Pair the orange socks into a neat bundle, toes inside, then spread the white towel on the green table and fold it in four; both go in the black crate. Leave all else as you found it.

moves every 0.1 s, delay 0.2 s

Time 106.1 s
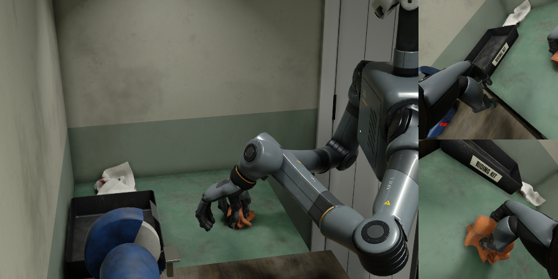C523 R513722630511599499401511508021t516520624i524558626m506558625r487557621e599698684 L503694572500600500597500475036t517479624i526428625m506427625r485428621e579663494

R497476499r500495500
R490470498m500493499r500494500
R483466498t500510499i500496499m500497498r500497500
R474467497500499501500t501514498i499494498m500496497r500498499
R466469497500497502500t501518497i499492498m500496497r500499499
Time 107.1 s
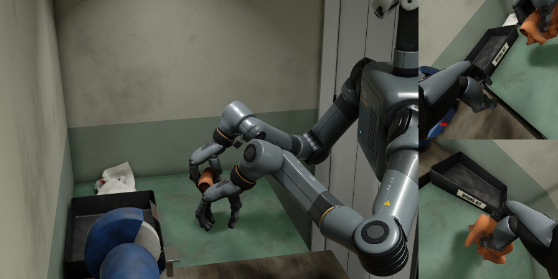C523 R490697629505600500400505499017t517522624i524557625m506555626r487551622e576691678 L503694572500600500597500475036t517479624i526428625m506427625r485428621e579663494

R457493507499490508500t501516497
R467494505499493506500
R478496504500495504500
R488498502500497503500m500493497
hold
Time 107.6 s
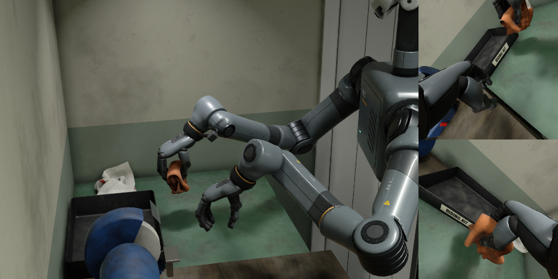C523 R468693631495600499402495483016t517523624i524556625m506555626r487550622e565683679 L503694573500600500597500475036t517479624i526428625m506427625r485428621e579664494

hold
hold
Rm500493497
hold
hold
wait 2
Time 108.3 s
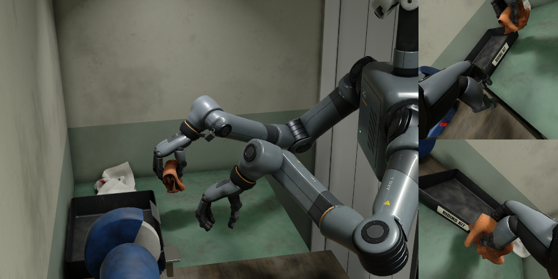C523 R466693631493600499402493481016t517523624i524556625m506554626r487550622e564682679 L503694573500600500597500475036t517479624i526428625m506427625r485428621e579663494

R492500499
R482501497500500501500
R468501494t501517497
R457502492500500502500
R451502492
R452505492499500502500i499492498m500492497
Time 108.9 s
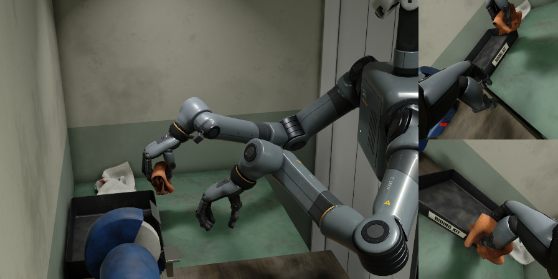C523 R455693629492600499402492481016t517523624i524557625m506554626r487550622e559678676 L503694573500600500597500475036t517479624i526428625m506427625r485428621e579664494

R461512493
R471521494500500502500i499491497
R482530497t500518496i499490497
R491535499500500502500m500491496
R496534499
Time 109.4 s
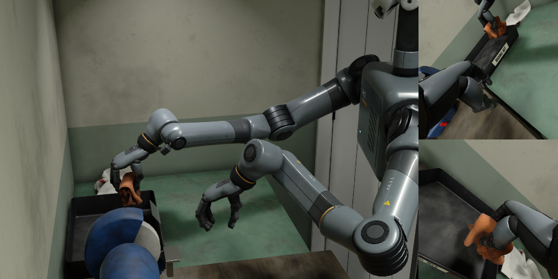C523 R435700625491600498402491481016t517523625i524556625m506554627r487550622e547664663 L503694572500600500597500475036t517479624i526428625m506427625r485428621e579664494

R498529500
R499524500
R500519500
R500512499
R500508500
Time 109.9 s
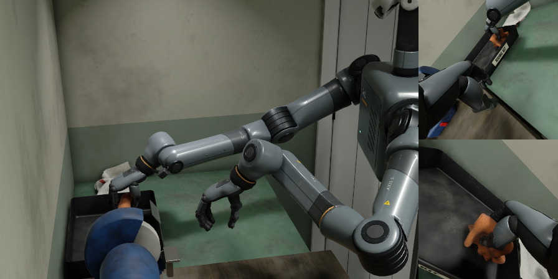C523 R433717625490599498402489481015t517523625i524556626m506554627r487550622e547663656 L503694573500600500597500475036t517479624i526428625m506427625r485428621e579664494

R500505500
hold
hold
R500501501
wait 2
Rt500515497i500495498m500496498r500502500
Rt500504498i501507499m500509499r499511501
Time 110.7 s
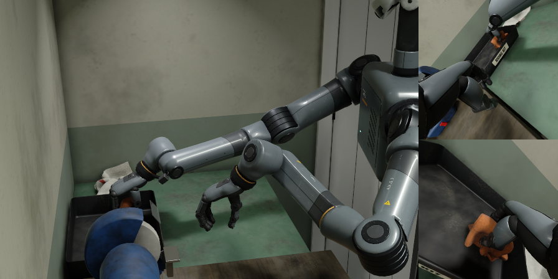C523 R433719625489599498402489481015t517523625i524556626m506554627r487550622e547663654 L503694572500600500597500475036t517479624i526428625m506427625r485428621e579664494

Rt500495499i502517500m500520499r498525500
Rt500492499i502519499
Rt499491500i502518499m500517498r499516499
Rt499493499r499509499
Rt500498500i500503500m500505499
Rm500501500
